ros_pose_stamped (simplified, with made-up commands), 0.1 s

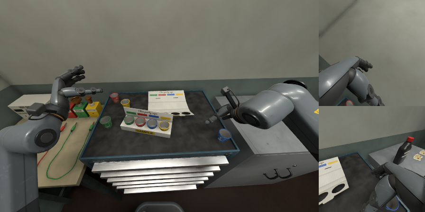R 447 -245 101, 29 40 -87, 63 -77 -15, 96, tips 17 -13 122, 29 106 123, 6 107 125, -18 107 121. L 481 258 265, 78 -62 -7, -60 -71 -36, 96, tips 17 13 122, 29 -106 123, 6 -107 125, -18 -107 121. Camera 132 0 464, 73 0 -69, 0 -100 0
right_pose: {position: {x: 0.4470, y: -0.2453, z: 0.1006}, orientation: {x: -0.917, y: -0.307, z: -0.206, w: 0.151}}
right_gripper: {position: 0.0960}
right_thumb: {thumb_x: 0.0166, thumb_y: -0.0134, thumb_z: 0.1216}
right_index: {index_x: 0.0291, index_y: 0.1063, index_z: 0.1233}
right_middle: {middle_x: 0.0056, middle_y: 0.1071, middle_z: 0.1248}
right_ring: {ring_x: -0.0180, ring_y: 0.1072, ring_z: 0.1212}
left_pose: {position: {x: 0.4813, y: 0.2584, z: 0.2650}, orientation: {x: 0.633, y: -0.364, z: 0.676, w: 0.105}}
left_gripper: {position: 0.0960}
left_thumb: {thumb_x: 0.0168, thumb_y: 0.0126, thumb_z: 0.1220}
left_index: {index_x: 0.0291, index_y: -0.1060, index_z: 0.1235}
left_middle: {middle_x: 0.0056, middle_y: -0.1069, middle_z: 0.1246}
left_ring: {ring_x: -0.0180, ring_y: -0.1070, ring_z: 0.1210}

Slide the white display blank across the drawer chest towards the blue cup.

right_pose: {position: {x: 0.4621, y: -0.2257, z: 0.0969}, orientation: {x: -0.946, y: -0.239, z: -0.181, w: 0.121}}
right_thumb: {thumb_x: 0.0167, thumb_y: -0.0133, thumb_z: 0.1217}
right_index: {index_x: 0.0288, index_y: 0.1055, index_z: 0.1233}
right_middle: {middle_x: 0.0056, middle_y: 0.1073, middle_z: 0.1248}
right_ring: {ring_x: -0.0179, ring_y: 0.1074, ring_z: 0.1211}
left_pose: {position: {x: 0.4816, y: 0.2586, z: 0.2648}, orientation: {x: 0.632, y: -0.365, z: 0.675, w: 0.106}}
